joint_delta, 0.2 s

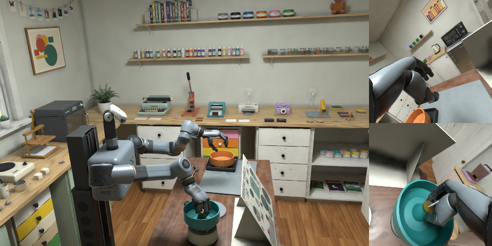R joints 125 90 -121 129 72 -76 102, 550 -295 134, 0 1 -100, 77 -64 0, 21, tips 12 25 123, 25 66 125, 6 58 123, -14 43 57. L joints 51 48 -27 122 19 -99 59, 617 184 246, 44 10 -89, -87 -20 -45, 44, tips 16 -17 123, 26 -77 125, 6 -77 125, -15 -77 121. Torso joints 542. Base. Camera 689 -1487 943, -15 94 -31, 99 15 -5

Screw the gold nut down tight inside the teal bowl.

R494527504508486544421501t501500500i500501500m500503500r500500500 L498500499500499501501501t500500500i500500501r500500500 B500500500
